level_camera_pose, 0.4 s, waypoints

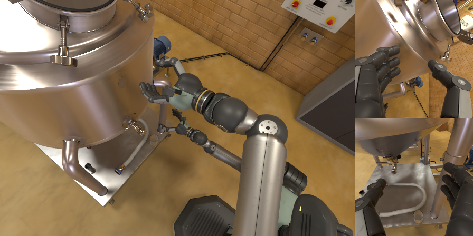R 81 978 555, -76 23 61, 62 -2 78, 103, tips 0 -61 145, 23 59 146, 0 59 146, -23 59 146. L -8 389 352, -74 26 62, 32 -68 66, 50, tips 0 35 145, 23 -33 147, 0 -33 147, -23 -33 147. Camera 1527, 12 86 50, 99 -14 0
R520745389424523561562498578103t500500500i500500500m500500500r500500500 L498597338426526562532432566050t500500500i500500500m500500500r500500500

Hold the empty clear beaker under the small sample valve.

R520769389424523561562498578103t500501499 L498622338426526562532432566050i500499499m500499499r500499499
